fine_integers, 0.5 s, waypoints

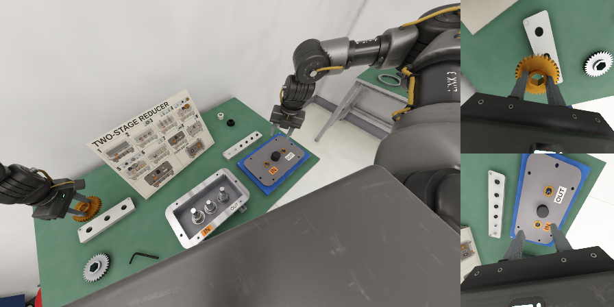R 431 -380 187, 0 0 -100, -68 -73 0, 52. L 455 392 113, 1 0 -100, -97 26 -1, 36. Base. Camera 117 -27 664, 52 -22 -82, -38 -92 0
43053,-37956,18709,-29221,11497,74,5181,45469,39188,11319,-19073,24874,-161,3558,0,0,0

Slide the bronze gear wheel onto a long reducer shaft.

43026,-37974,18704,-29215,11494,63,5181,37756,19838,14801,-23248,21143,-153,38,18,0,-2
